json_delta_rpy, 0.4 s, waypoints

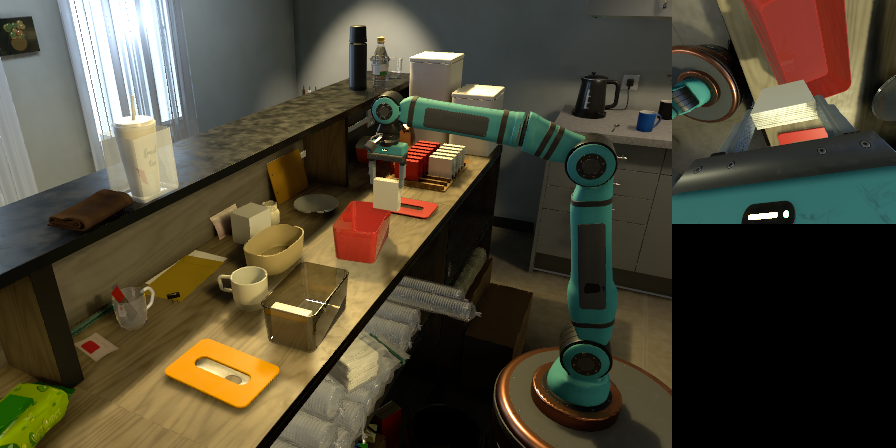R 679 -114 203, -1 -1 -100, 96 -27 0, 81. Base. Camera 553 1386 774, 17 -89 -43, -98 -18 -2

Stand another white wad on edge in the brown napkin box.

{"arm": {"position": {"x": 47.3, "y": 158.5, "z": 0.8}, "rotation": {"roll": 0.3, "pitch": -0.4, "yaw": 0.5}, "grip": 0.73}, "base": {"forward": 0.0, "left": 0.1, "turn_left": 0.0}}
